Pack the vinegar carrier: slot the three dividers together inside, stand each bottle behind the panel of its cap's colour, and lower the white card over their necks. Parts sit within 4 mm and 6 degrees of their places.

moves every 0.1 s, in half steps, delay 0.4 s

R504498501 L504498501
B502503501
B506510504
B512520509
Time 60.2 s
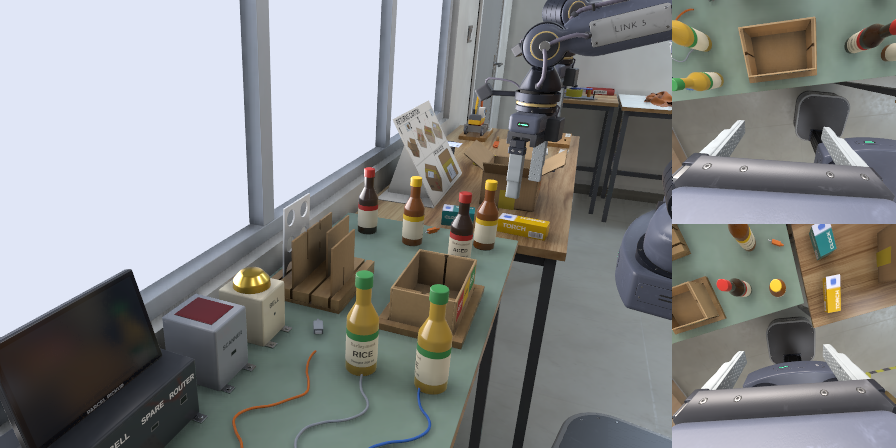C522 R619556553500600500558500582110e693490578 L582568474500600500558500582110e653488448

B518530514
B524540518
B528549521
B531554523
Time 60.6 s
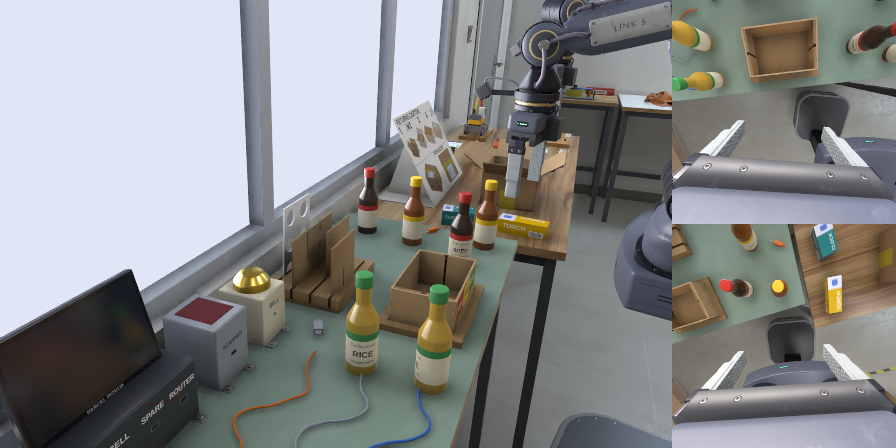C522 R616556552500600500557500582110e691490577 L581568472500600500557500582110e652488447

B534558525
B535560526
B535561526
B533557525
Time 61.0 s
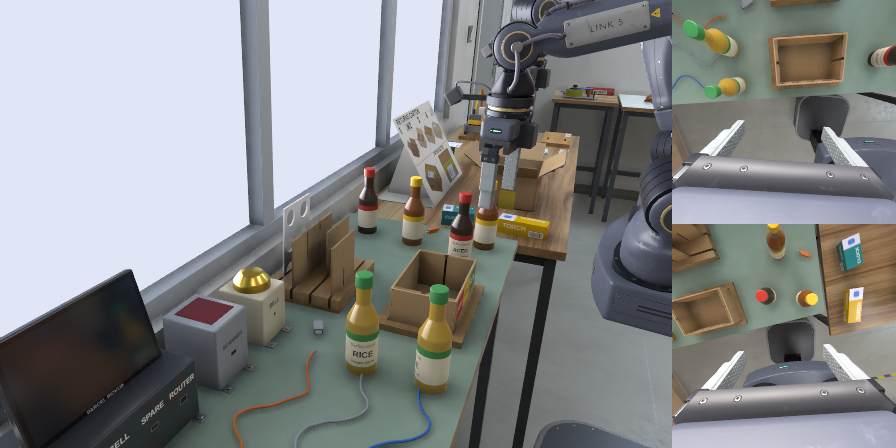C522 R596556539500600500553500585110e672490569 L564568458500600500553500585110e639488438

B532555524
L504498501 B528549522
R502500501 B524541518
B519532514
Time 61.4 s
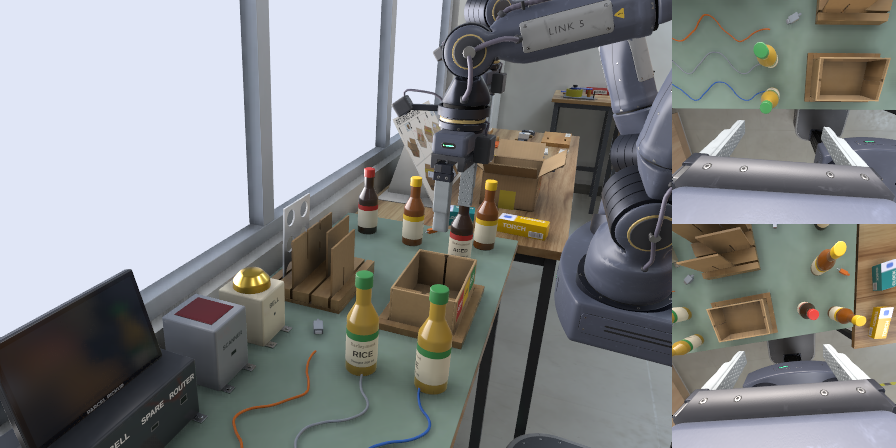C522 R568556519500600500546500589110e642490555 L543568435500600500546500589110e619488421

B513522510
B507511505
hold
hold
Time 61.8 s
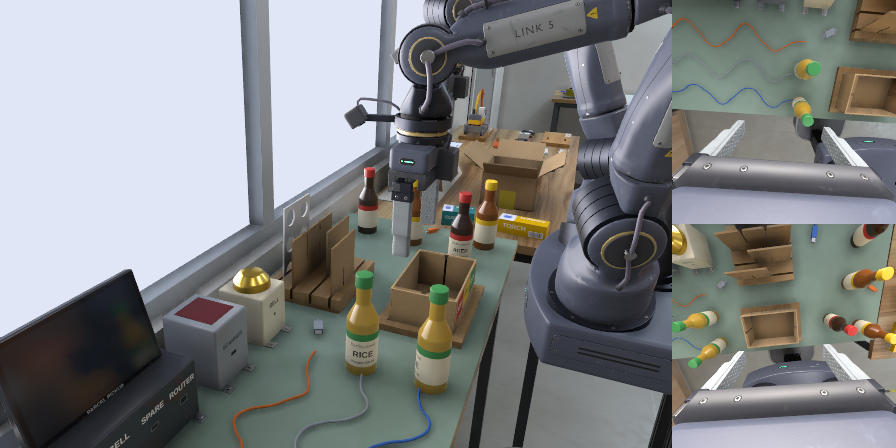C522 R547556501500600500541500591110e618489541 L527568416500600500541500591110e603488406

hold
hold
hold
hold
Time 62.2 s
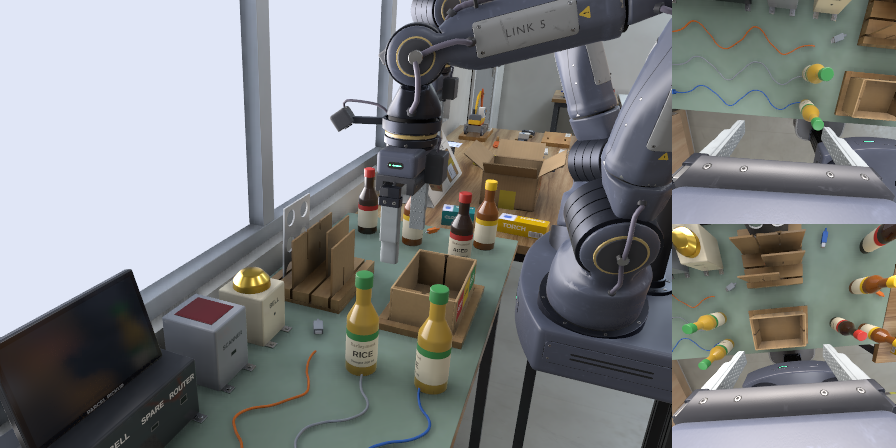C522 R543556498500600500540500592110e611489537 L524568412500600500540500592110e599488401

hold
E497501
E478505
E448512
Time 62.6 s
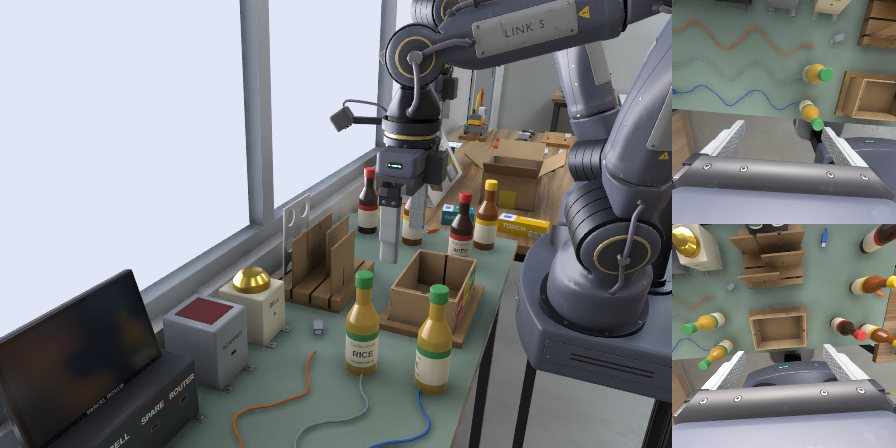C522 R543556498500600500540500592110e611490537 L524568412500600500540500592110e598488402

E414519
E393524
E391524
E410520
hold
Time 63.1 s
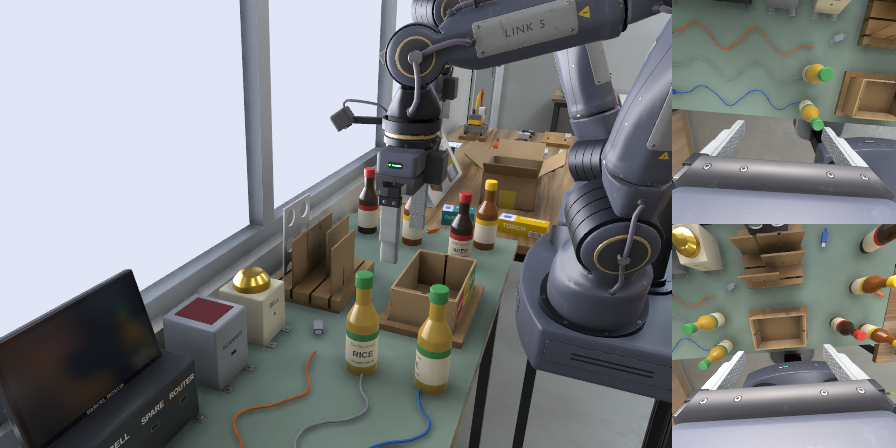C522 R543556498500600500540500592110e611490537 L524568412500600500540500592110e598488402

hold
hold
hold
hold
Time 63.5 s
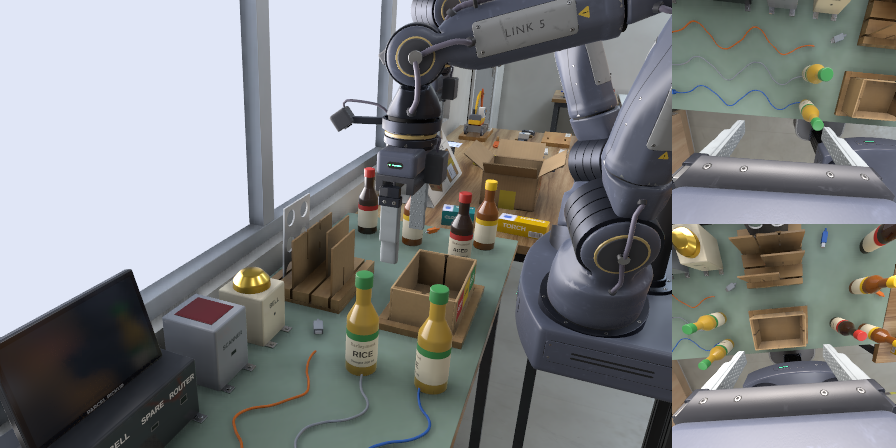C522 R543556498500600500540500592110e611490537 L524568412500600500540500592110e598488402

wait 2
R514508515500494500460 L497504519500502500460
R527518532500486500460 L489508544500506500460
R538528550500466500460 L480516575500518500460
R542532559500446500460 L473522596500530500500
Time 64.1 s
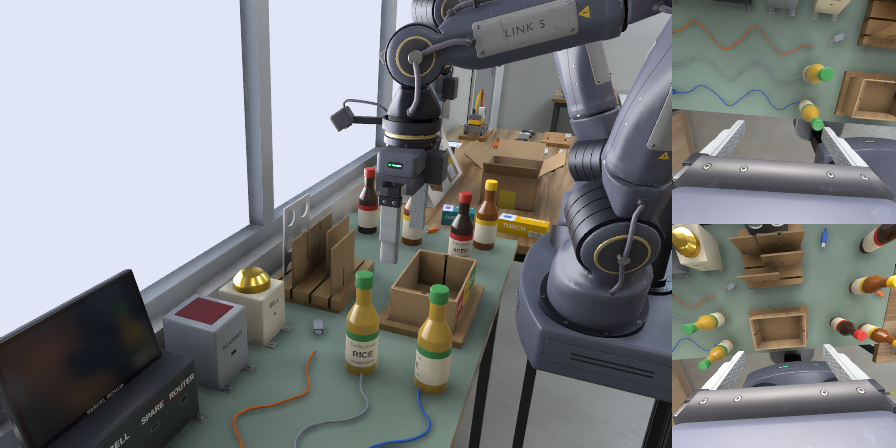C522 R543556498500600500540500592110e611490537 L524568412500600500540500592110e598488402

R542532559500438500460 L467524605500542500460
R542532558500436500469 L466524610500552502460
R543532557500434500500 L467524612500556502460
R543532557500432500500 L468524609502558501463
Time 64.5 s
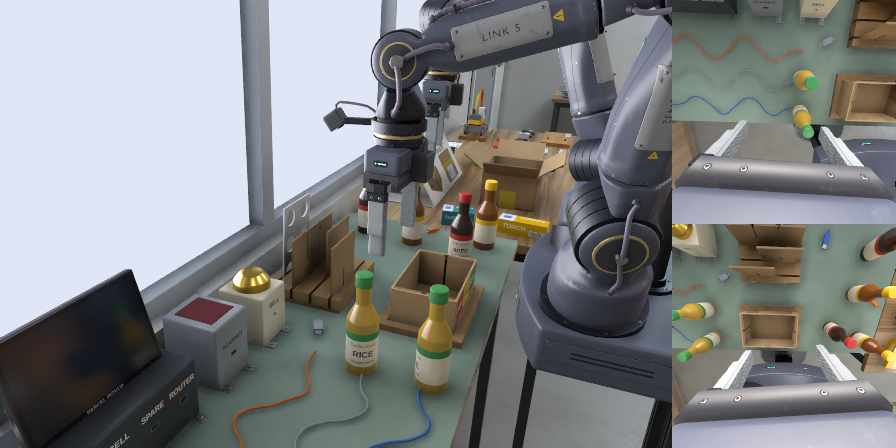C522 R548561505500600500524500597082e615489540 L521571423501600500547500588095e593488402

R543532555500432500500 L468524609502556500500
R541530554500434500500 L467524605500554500500
R541532556500434500500 L466526610500556502500
R542532558500434500500 L466526608500556502500
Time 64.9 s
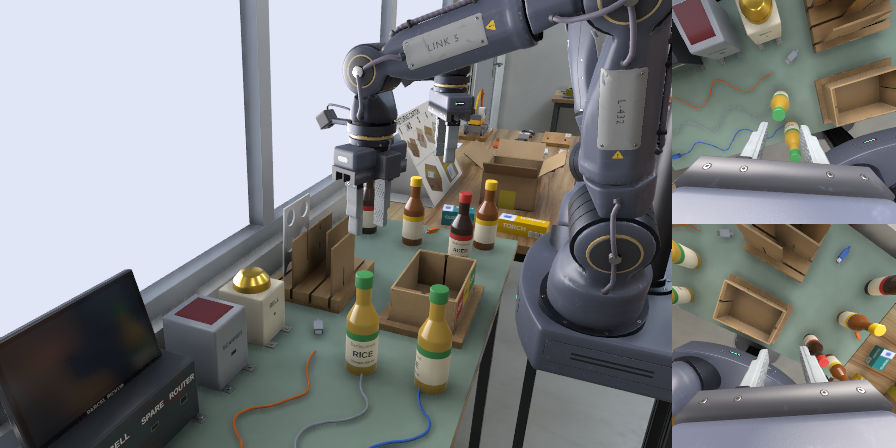C522 R557567517500600500478500598044e624488547 L513576445500600500576500565037e578489406

R543532555500434500500 L466526608502556501500
R541534554500436500500 L467524605502556501500
R541544554500446500500 L468524607500556502500
R540554552500462500500 L467524605500554500500
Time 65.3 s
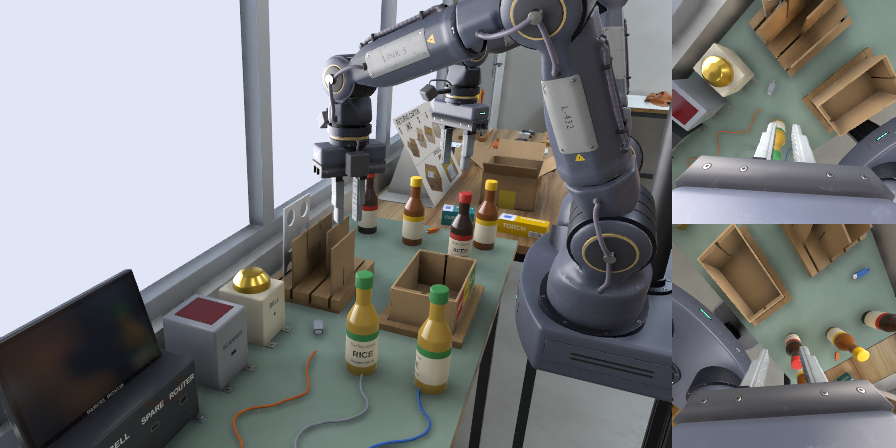C522 R565574528500600500436500577044e634488550 L506582468500600500595500531022e561494416

R527550534500480500500 L468526607500552500500
R514538515 L467528603500548502500
R505520503502498500500 L470536594500534502500
R502506500 L475542579502520501500
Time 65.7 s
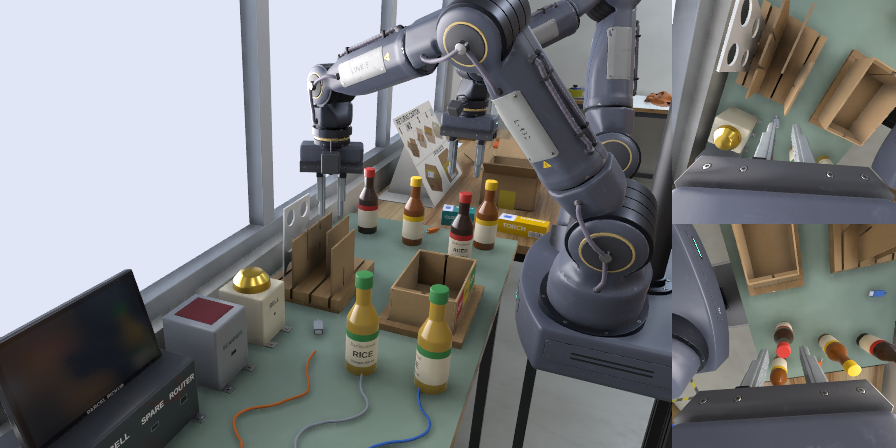C522 R573583539500600499411500545044e641488551 L499587490500600500600500491022e547502430

L486542549
L493534522
L499518502
L501506498500500500500
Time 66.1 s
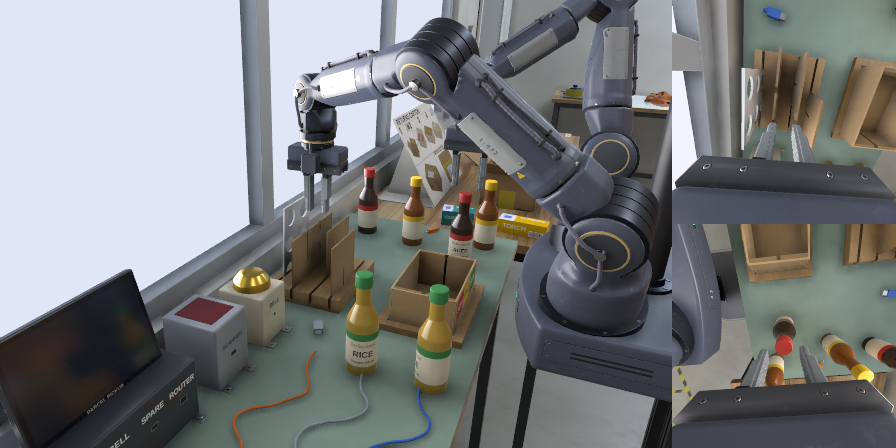C522 R575590543500600500408500540044e641489552 L492594510501600499593499463022e536514447

hold
hold
hold
hold
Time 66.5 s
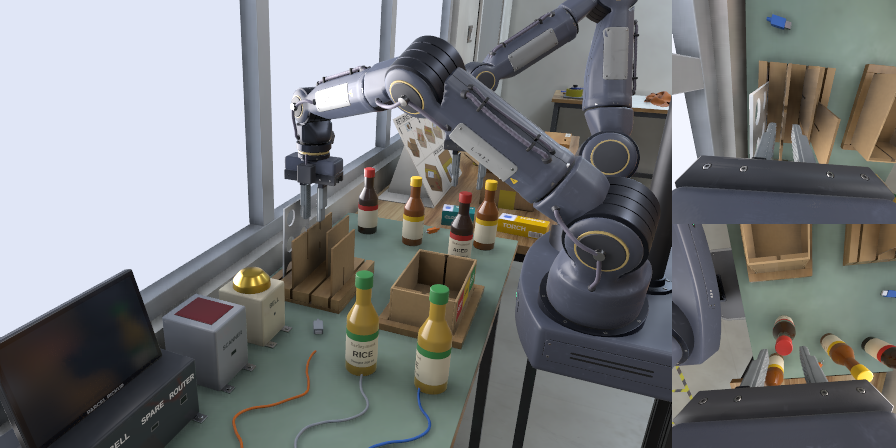C522 R575590543500600500408500540044e641489552 L490600515500600500592500461022e534520453

L501498498
R503498497 L503496497
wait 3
L499510496
L499520494
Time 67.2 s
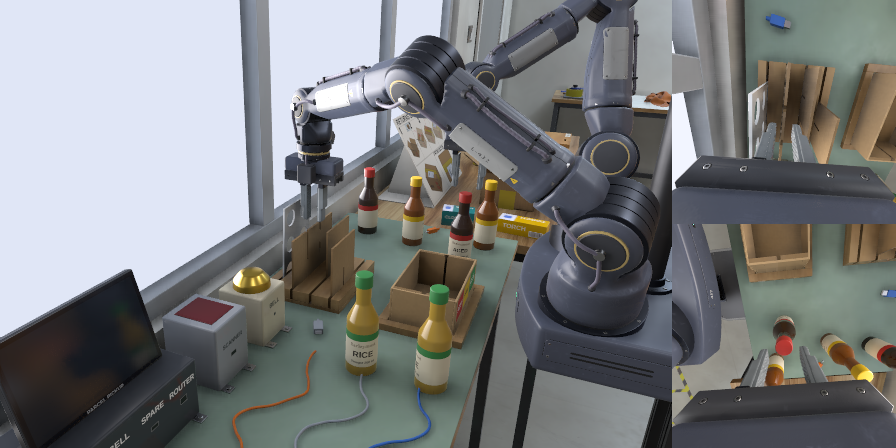C522 R575590543500600500408500540044e641489552 L491600515500600500592500460022e534520453

L500534494
L501536498
L502532500
L501520498
L501510498
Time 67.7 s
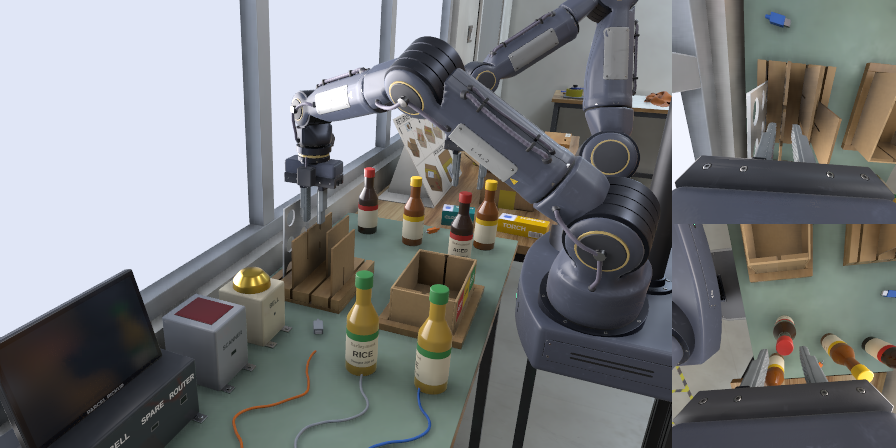C522 R575590543500600500408500540044e641489552 L490602515500600500592500460022e533521453

hold
hold
L502498500500500500478
hold
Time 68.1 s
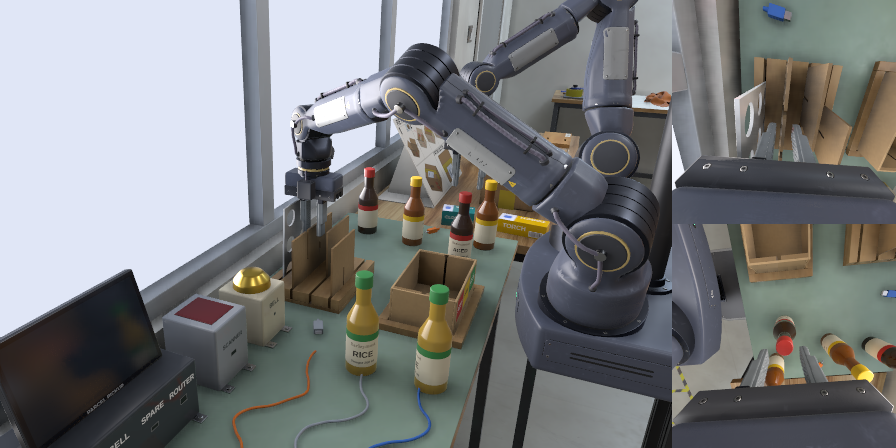C522 R575590543500600500408500540044e641489552 L491608515500600500592500460022e532523453

hold
hold
hold
hold
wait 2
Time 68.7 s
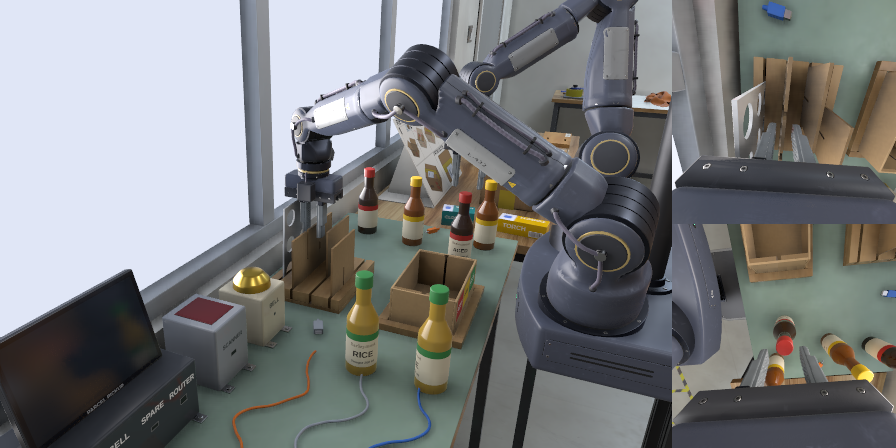C522 R575590543500600500408500540044e641489552 L491609515500600500592500460020e532523454

L501488498
L501468498
L503436497
L506406499
R502498500 L511388495
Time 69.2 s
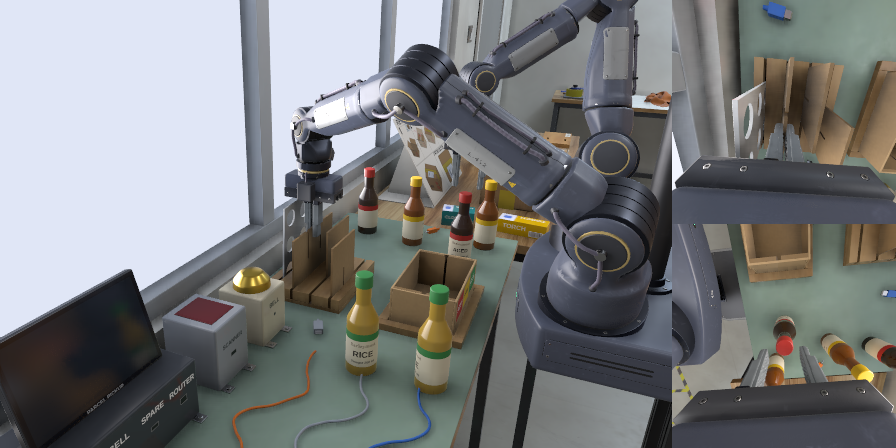C522 R575590543500600500408500540044e641489552 L490609515500600500592500460003e532523454

L520382491
L537390484
L556404475
L576426466
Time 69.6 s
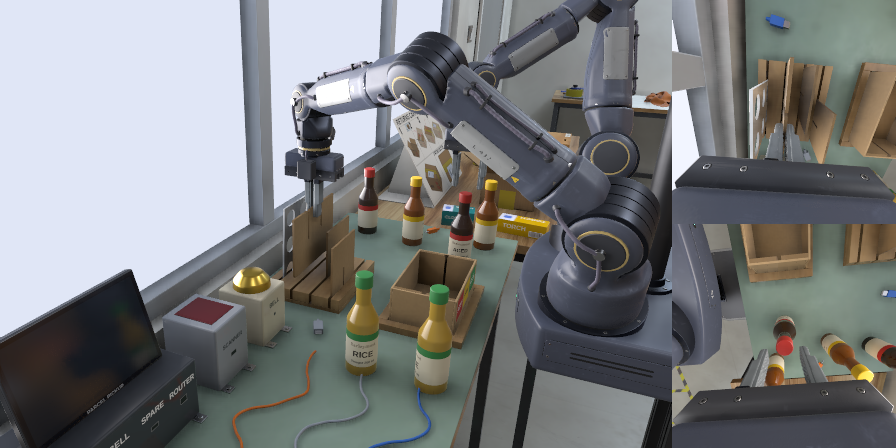C522 R575590543500600500408500540044e641489552 L491595514500600500592500460003e534519452

L592454458
L602486453e547452432
L604510455
L606524452
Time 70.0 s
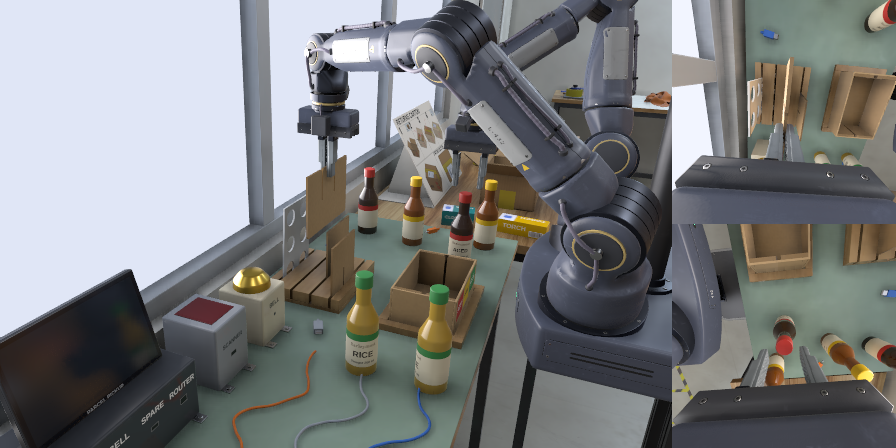C522 R575590543500600500408500540044e641489552 L499573511500600500592500460003e542509447

L608530454
L606532454
L604532455500502500500
L596538457
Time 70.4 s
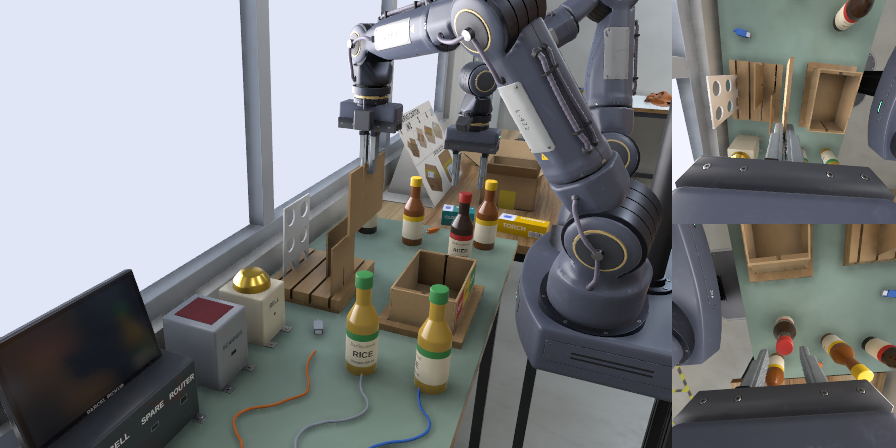C522 R575589543500600500408500540044e641489552 L520571502500600500592500460003e552498434

L585546462
L560546474
L530540488
L511528495
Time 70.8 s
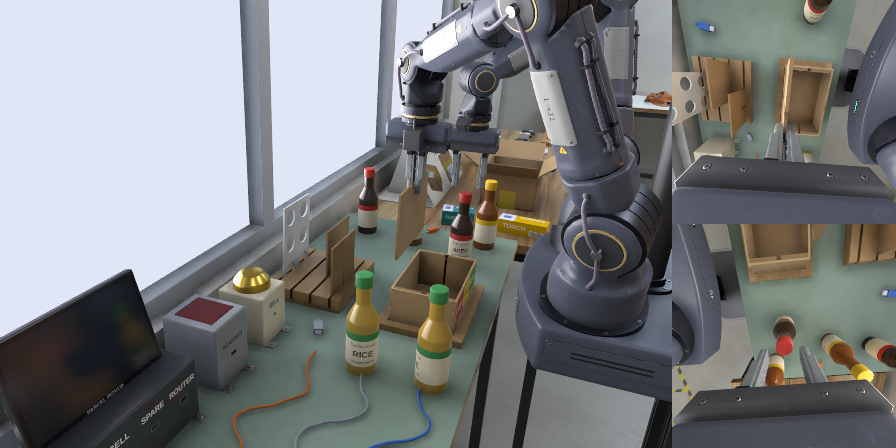C522 R575589543500600500408500540044e641489552 L541578493499600500592501460003e563492424

hold
hold
hold
L500506500
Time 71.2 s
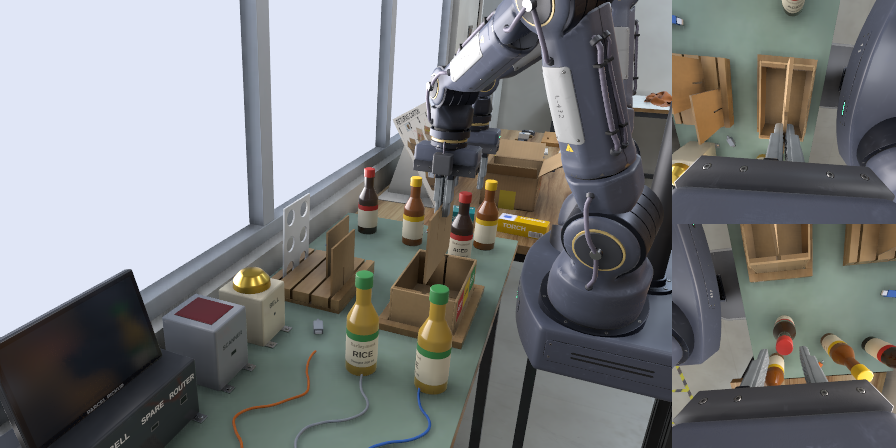C522 R575589543500600500408500540044e640489552 L551587488500600500592500460003e566490421

L500516500
L502522500
L504524499
L502534500
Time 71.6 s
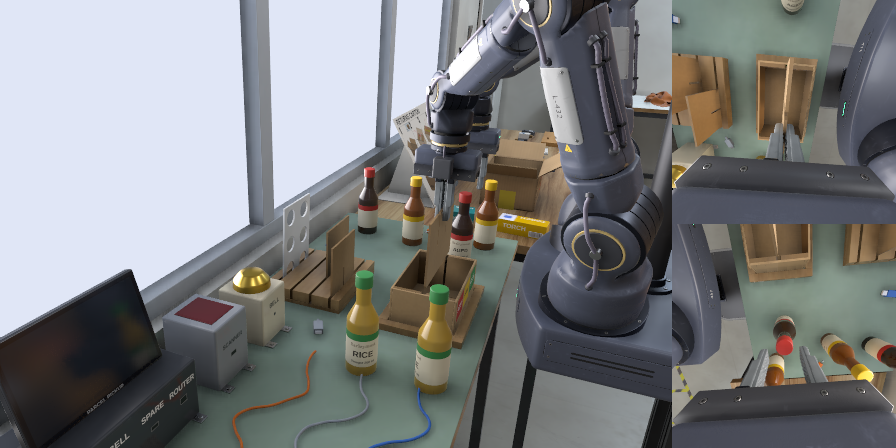C522 R575589543500600500408500540044e641489552 L551588488500600500592500460003e566491422

L501548498
L502560500
L502560500
L502552500
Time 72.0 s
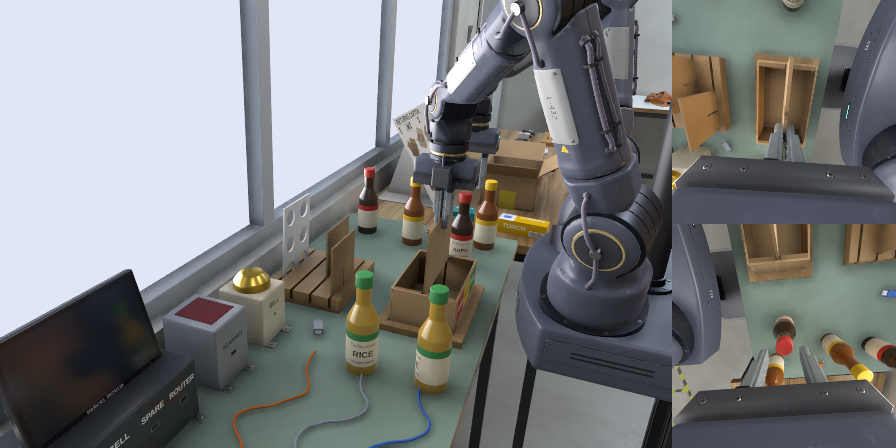C522 R575589543500600500408500540044e640489552 L551593488500600500592500460003e564491424

L501534498
L501522498
L501516498
hold
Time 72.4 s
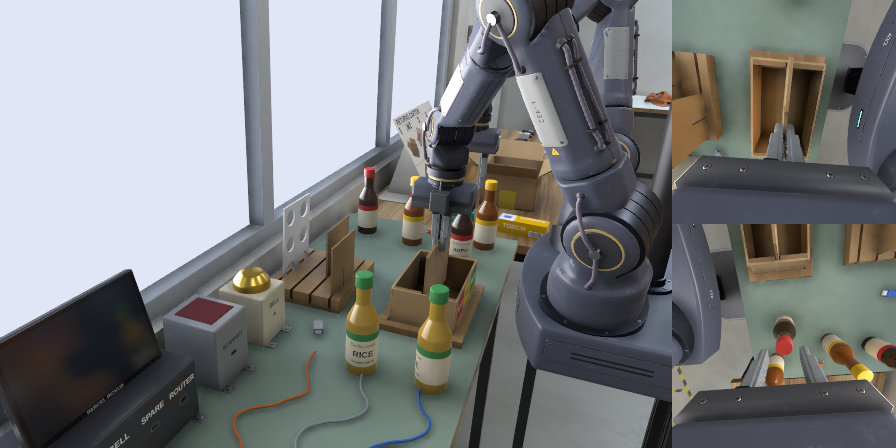C522 R575590543500600500408500540044e641489552 L552605488500600500592500460003e558494430

hold
L502500500500500500519
hold
hold
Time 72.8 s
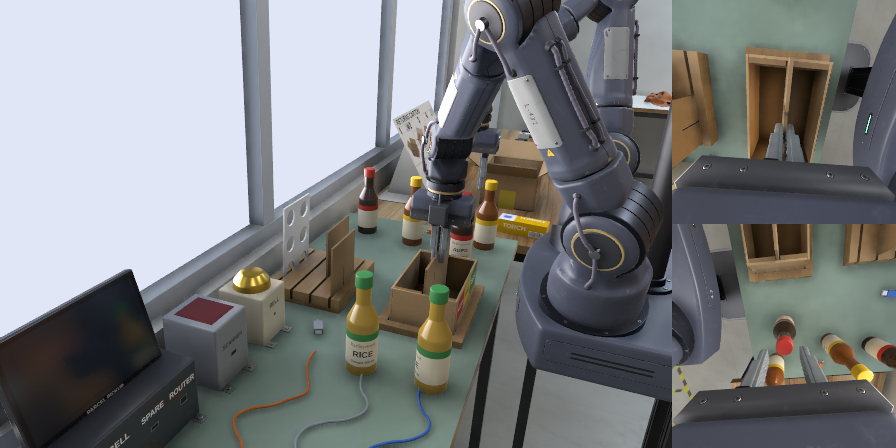C522 R575589543500600500408500540044e641489552 L551610488500600500592500460003e556496433

hold
hold
hold
L501496498
L501480498
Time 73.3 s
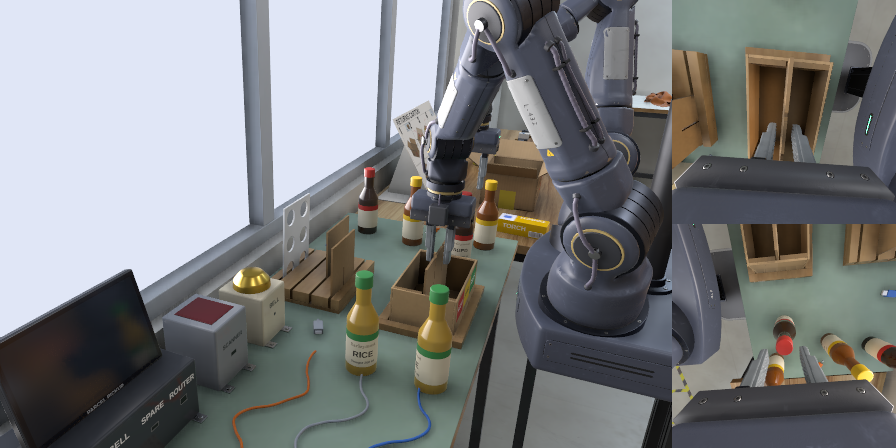C522 R575590543500600500408500540044e641489552 L552610488500600500592500460022e555496433

L498462499
L486446502
L470444504
L438452508
L410464511
L391476511
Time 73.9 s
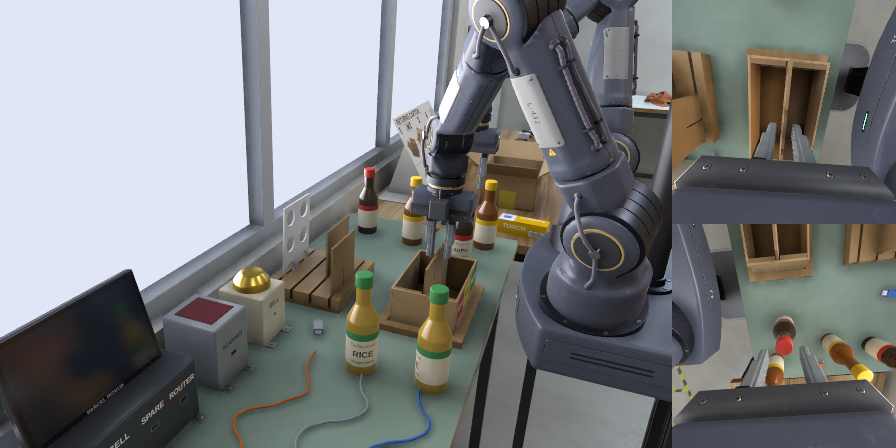C522 R575589543500600500408500540044e641489552 L551606488500600500592500460022e557495431

L389484512
L389490512
L391496511
L404508510
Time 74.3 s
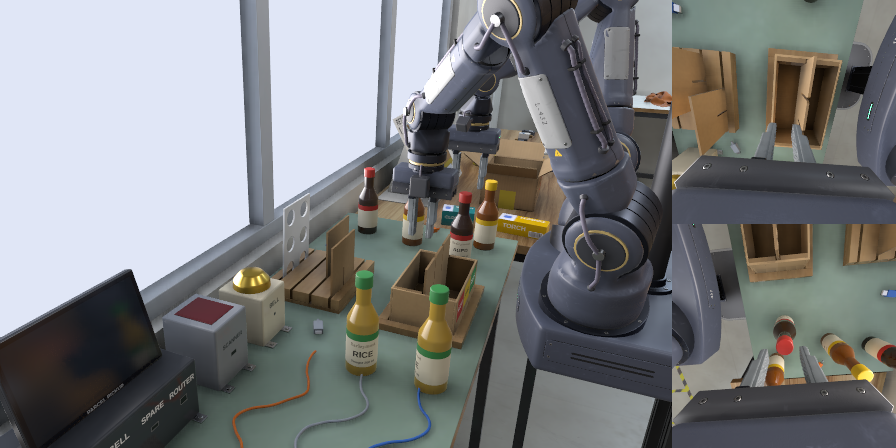C522 R575589543500600500408500540044e640489552 L539597490500600500592500460022e557495427

L418520509
L448526505
L480526501
L498518499
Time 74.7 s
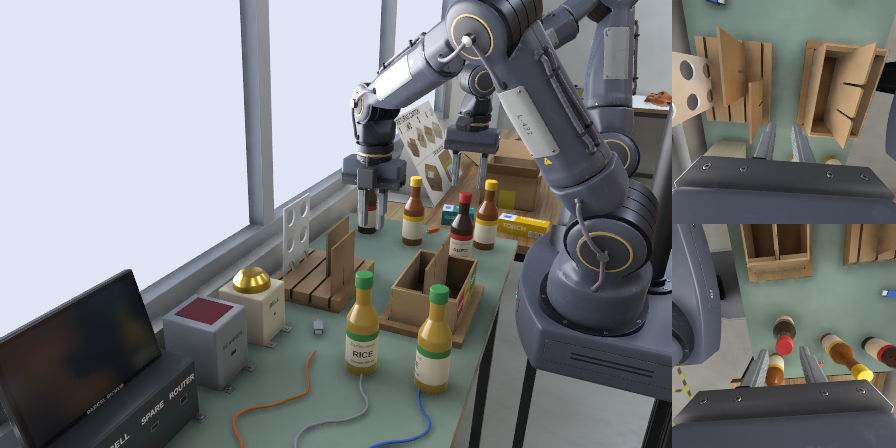C522 R575589543500600500408500540044e641489552 L516594493501600500591499460022e548500430

L502506500
hold
hold
hold
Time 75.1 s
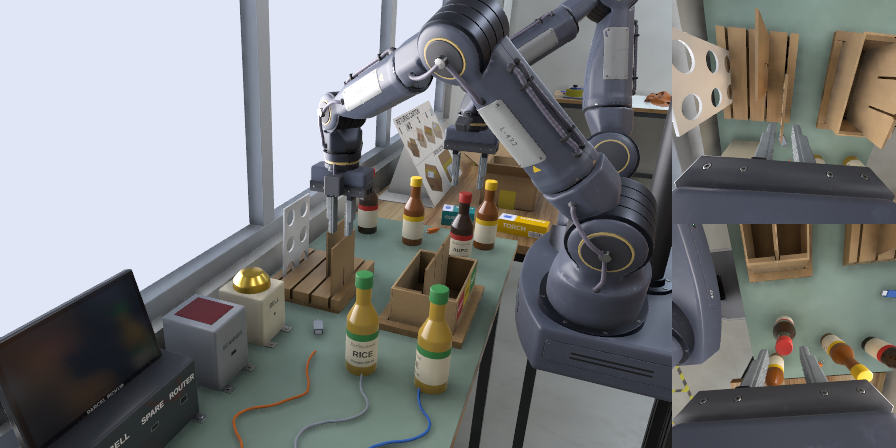C522 R575590543500600500408500540044e641489552 L504599494500600500592500460022e542506434

hold
L502508500
L500520500502498500500
L500532500
L502536500
L502530500
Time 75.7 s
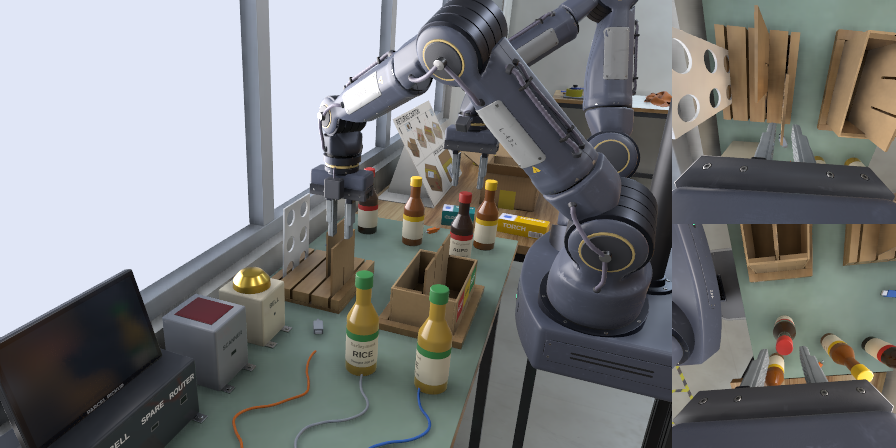C522 R575589543500600500408500540044e641489552 L504600494500600500592500460022e542506434

L502520500500502500478
L501508498
hold
hold
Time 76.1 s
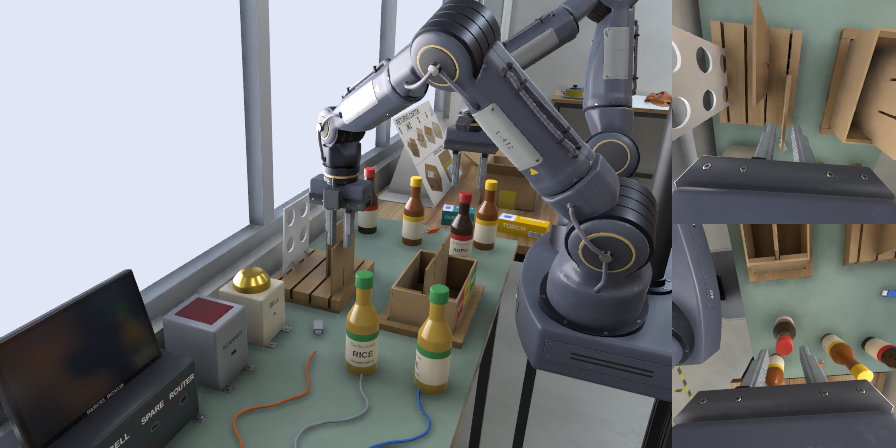C522 R575589543500600500408500540044e641489552 L504606494500600501592500461022e540508435

hold
hold
L502496500
L502480500
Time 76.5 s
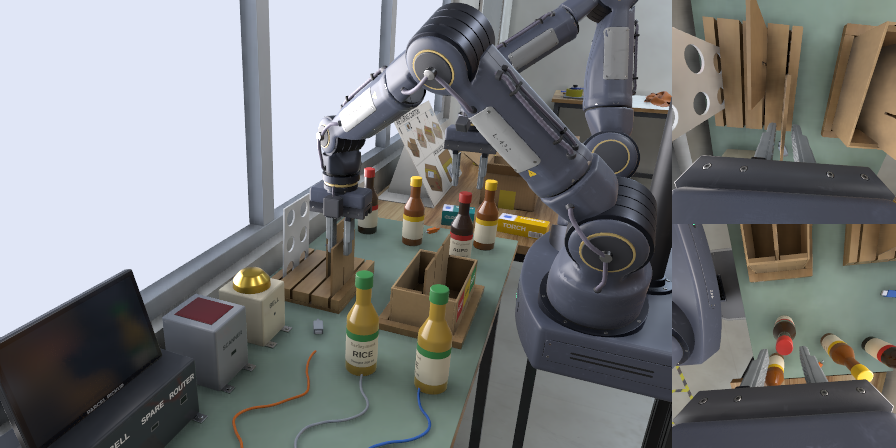C522 R575589543500600500408500540044e641489552 L504609494500600500592500460017e539510436

L504458499
L516430496
L529412493500496500500
L546416486500480500500
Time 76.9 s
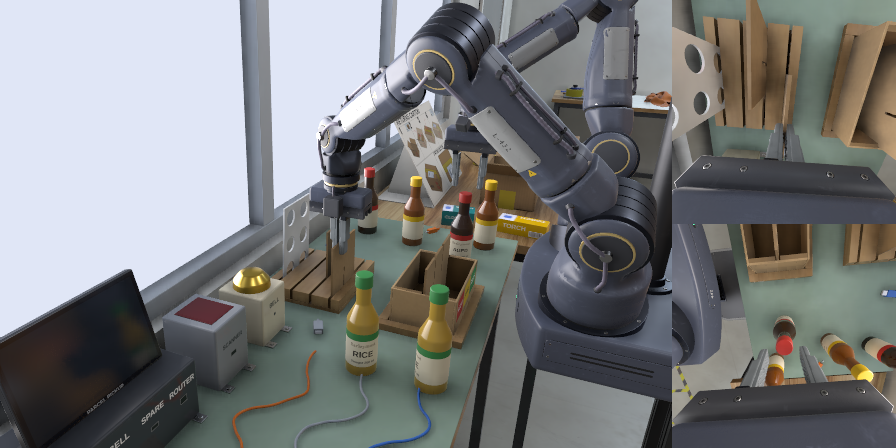C522 R575589543500600500408500540044e641489552 L504609494500600500592500460003e539510436

L555432482500464500500
L557452481500450500500
L554462484500440500500
L552468485500438498500
